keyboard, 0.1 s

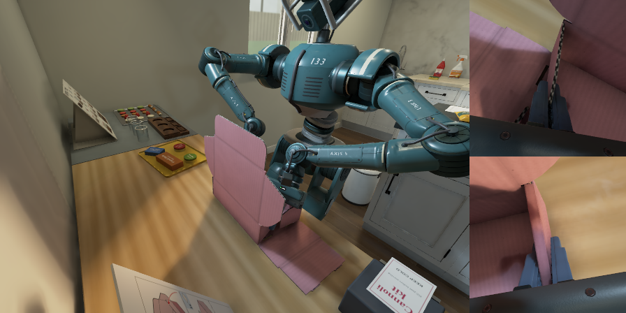R -15 444 610, -41 87 -28, -57 0 82, 10. L 105 456 427, -39 80 -47, -78 -1 63, 2. Base. Camera 481, 0 49 87, 100 -1 0

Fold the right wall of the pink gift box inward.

R> f2 x5 L> x2
